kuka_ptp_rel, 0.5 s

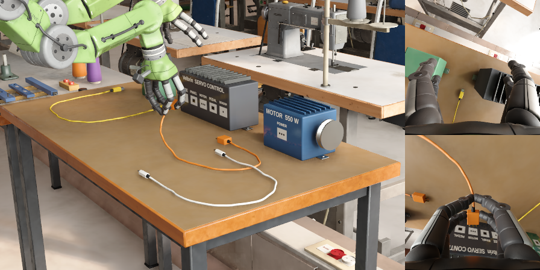R joints -28 -26 58 68 148 103 55, 447 -3 82, 22 11 -97, -51 86 -2, 0, tips 19 -2 146, 18 7 148, -18 19 146, -18 -17 146. L joints 9 -11 56 67 151 98 -100, 613 283 195, 51 8 -86, 44 -88 19, 126, tips 18 74 147, 18 -74 147, -18 -74 147, -18 74 147. Torso joints 799. Base. Camera -135 -1638 573, 36 88 -31, 92 -39 -3

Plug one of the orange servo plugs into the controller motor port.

R: PTP_REL {A1 -2.33, A2 35.19, A3 -14.87, A4 -29.26, A5 -3.23, A6 9.00, A7 15.05}
L: PTP_REL {A1 -0.04, A2 -0.36, A3 0.20, A4 0.35, A5 -0.09, A6 0.14, A7 -0.03}
